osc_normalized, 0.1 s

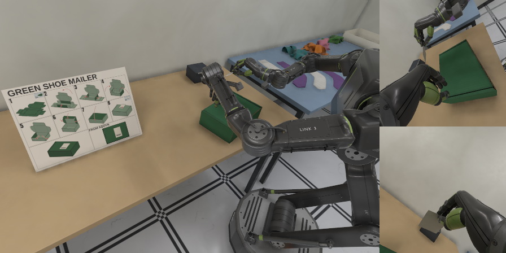R 540 -202 992, 78 -13 -62, 60 -11 79, 0, tips 15 39 123, 22 50 125, 5 51 125, -12 47 120, -28 49 109. L 530 37 939, 0 -4 -100, 0 100 -4, 12, tips 15 -33 124, 21 -60 125, 4 -60 125, -12 -61 121, -27 -63 110. Base. Camera 329 862 1516, 27 -70 -66, -89 -45 12

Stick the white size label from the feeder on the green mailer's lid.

[-0.118, 0.085, 0.003, -0.001, -0.014, 0.035, 1.00, 0.000, 0.000, 0.000, 0.000, 0.000, 0.000, 0.000, 0.000, 0.000, 0.000, 0.000, 0.000, 0.000, 0.000, 0.000, 0.000, 0.000, 0.000, 0.000, 0.000, 0.000, 0.75, 0.000, 0.000, 0.000, 0.000, 0.000, 0.000, 0.000, 0.000, 0.000, 0.000, 0.000, 0.000, 0.000, 0.000, 0.000, 0.000, 0.000, 0.000]
